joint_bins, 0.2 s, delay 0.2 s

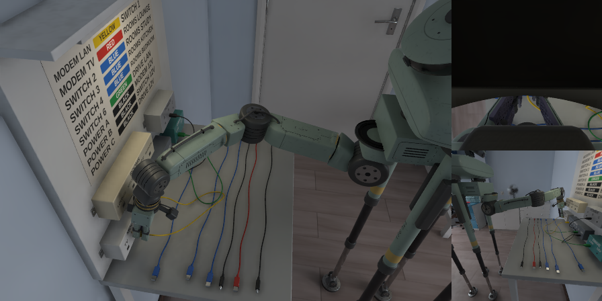R joints 12 101 -91 70 88 -85 59, 858 251 85, 26 0 -97, 0 -100 0, 14. Torso joints 606. Base. Camera 530 758 894, 12 -74 -67, -99 -16 0

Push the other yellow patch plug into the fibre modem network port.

128 128 128 129 128 128 128 61 128 128 128 128
